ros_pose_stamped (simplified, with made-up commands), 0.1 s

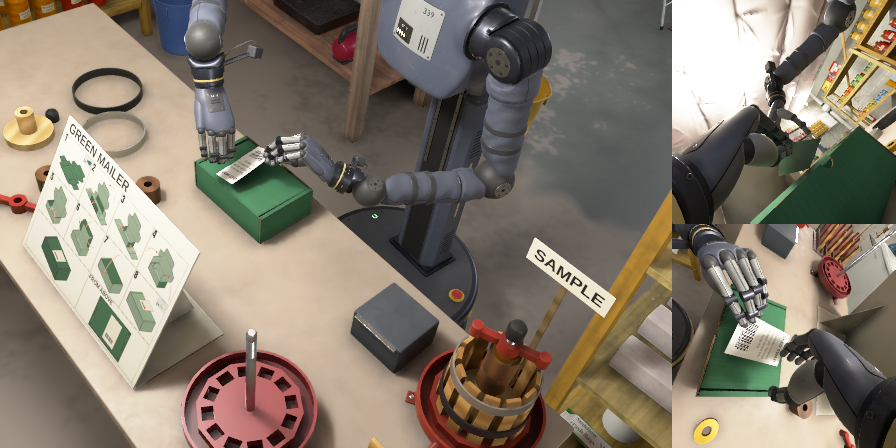R 560 -83 141, -4 -20 -98, 27 94 -20, 51, tips 15 14 125, 21 80 126, 4 81 126, -12 81 122, -27 82 109. L 477 -14 125, 73 -62 -29, -8 34 -94, 0, tips 15 -43 124, 20 -53 126, 4 -53 125, -12 -48 122, -28 -50 110. Base. Camera 1146 917 1140, -47 -50 -73, -79 61 10
right_pose: {position: {x: 0.5596, y: -0.0834, z: 0.1413}, orientation: {x: -0.137, y: -0.985, z: 0.101, w: 0.004}}
right_gripper: {position: 0.0515}
right_thumb: {thumb_x: 0.0150, thumb_y: 0.0140, thumb_z: 0.1247}
right_index: {index_x: 0.0210, index_y: 0.0801, index_z: 0.1256}
right_middle: {middle_x: 0.0037, middle_y: 0.0807, middle_z: 0.1256}
right_ring: {ring_x: -0.0123, ring_y: 0.0808, ring_z: 0.1217}
right_little: {little_x: -0.0275, little_y: 0.0824, little_z: 0.1093}
left_pose: {position: {x: 0.4768, y: -0.0145, z: 0.1252}, orientation: {x: -0.260, y: 0.760, z: -0.512, w: 0.306}}
left_gripper: {position: 0.0000}
left_thumb: {thumb_x: 0.0146, thumb_y: -0.0430, thumb_z: 0.1241}
left_index: {index_x: 0.0198, index_y: -0.0529, index_z: 0.1259}
left_middle: {middle_x: 0.0037, middle_y: -0.0531, middle_z: 0.1252}
left_ring: {ring_x: -0.0121, ring_y: -0.0480, ring_z: 0.1216}
left_little: {little_x: -0.0278, little_y: -0.0499, little_z: 0.1096}
base: {forward: 0.0000, left: 0.0000, turn_left: 0.000}

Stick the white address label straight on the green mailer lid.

right_pose: {position: {x: 0.5553, y: -0.0767, z: 0.1401}, orientation: {x: -0.138, y: -0.985, z: 0.101, w: 0.004}}
right_gripper: {position: 0.0518}
right_index: {index_x: 0.0211, index_y: 0.0801, index_z: 0.1257}
right_middle: {middle_x: 0.0037, middle_y: 0.0805, middle_z: 0.1256}
right_ring: {ring_x: -0.0123, ring_y: 0.0801, ring_z: 0.1217}
right_little: {little_x: -0.0276, little_y: 0.0825, little_z: 0.1093}
left_pose: {position: {x: 0.4748, y: -0.0190, z: 0.1202}, orientation: {x: -0.284, y: 0.749, z: -0.506, w: 0.320}}
left_thumb: {thumb_x: 0.0172, thumb_y: -0.0625, thumb_z: 0.1159}
left_index: {index_x: 0.0195, index_y: -0.0383, index_z: 0.1198}
left_middle: {middle_x: 0.0044, middle_y: -0.0457, middle_z: 0.1214}
left_ring: {ring_x: -0.0121, ring_y: -0.0484, ring_z: 0.1216}
left_little: {little_x: -0.0278, little_y: -0.0498, little_z: 0.1096}
